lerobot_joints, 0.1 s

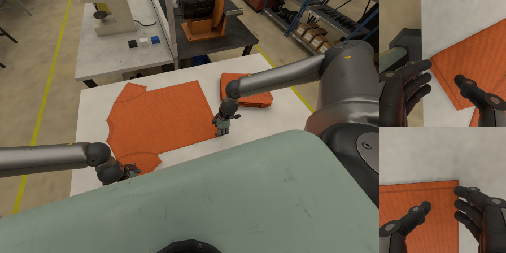R joints 84 55 -121 119 -58 -21 -31, 376 -275 53, 1 0 -100, -100 0 -1, 35, tips 0 -27 144, 23 26 146, 0 26 146, -23 25 146. L joints 75 50 -124 137 -62 -39 -10, 244 219 54, 1 -1 -100, 100 1 1, 36, tips 0 28 145, 23 -26 147, 0 -26 147, -23 -26 147. Torso joints 853. Base. Camera 114 -18 739, 42 -13 -90, -29 -96 0
{"right_j1.pos": 83.9, "right_j2.pos": 54.9, "right_j3.pos": -121.4, "right_j4.pos": 118.9, "right_j5.pos": -58.4, "right_j6.pos": -20.5, "right_j7.pos": -30.9, "right_grip.pos": 28, "right_thumb_x.pos": 0.0, "right_thumb_y.pos": -27.3, "right_thumb_z.pos": 144.4, "right_index_x.pos": 23.0, "right_index_y.pos": 25.9, "right_index_z.pos": 146.2, "right_middle_x.pos": 0.0, "right_middle_y.pos": 25.9, "right_middle_z.pos": 146.2, "right_ring_x.pos": -23.0, "right_ring_y.pos": 25.2, "right_ring_z.pos": 146.2, "left_j1.pos": 75.1, "left_j2.pos": 50.0, "left_j3.pos": -124.0, "left_j4.pos": 136.8, "left_j5.pos": -61.8, "left_j6.pos": -39.3, "left_j7.pos": -10.1, "left_grip.pos": 28, "left_thumb_x.pos": 0.0, "left_thumb_y.pos": 27.7, "left_thumb_z.pos": 145.0, "left_index_x.pos": 23.0, "left_index_y.pos": -25.6, "left_index_z.pos": 146.7, "left_middle_x.pos": 0.0, "left_middle_y.pos": -25.6, "left_middle_z.pos": 146.7, "left_ring_x.pos": -23.0, "left_ring_y.pos": -25.6, "left_ring_z.pos": 146.7, "t1.pos": 853.4, "forward.pos": 0.0, "left.pos": 0.0, "turn_left.pos": 0.0}

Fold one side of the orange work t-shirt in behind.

{"right_j1.pos": 83.7, "right_j2.pos": 54.1, "right_j3.pos": -122.9, "right_j4.pos": 117.8, "right_j5.pos": -56.6, "right_j6.pos": -20.8, "right_j7.pos": -31.5, "right_grip.pos": 29, "right_thumb_x.pos": 0.0, "right_thumb_y.pos": -27.7, "right_thumb_z.pos": 144.5, "right_index_x.pos": 23.0, "right_index_y.pos": 26.5, "right_index_z.pos": 146.2, "right_middle_x.pos": 0.0, "right_middle_y.pos": 26.5, "right_middle_z.pos": 146.2, "right_ring_x.pos": -23.0, "right_ring_y.pos": 25.6, "right_ring_z.pos": 146.2, "left_j1.pos": 74.0, "left_j2.pos": 49.9, "left_j3.pos": -124.3, "left_j4.pos": 135.4, "left_j5.pos": -60.3, "left_j6.pos": -39.8, "left_j7.pos": -11.8, "left_grip.pos": 29, "left_thumb_x.pos": 0.0, "left_thumb_y.pos": 28.2, "left_thumb_z.pos": 144.9, "left_index_x.pos": 23.0, "left_index_y.pos": -25.9, "left_index_z.pos": 146.8, "left_middle_x.pos": 0.0, "left_middle_y.pos": -25.9, "left_middle_z.pos": 146.8, "left_ring_x.pos": -23.0, "left_ring_y.pos": -25.9, "left_ring_z.pos": 146.8, "t1.pos": 854.4, "forward.pos": 0.0, "left.pos": 0.0, "turn_left.pos": 0.0}
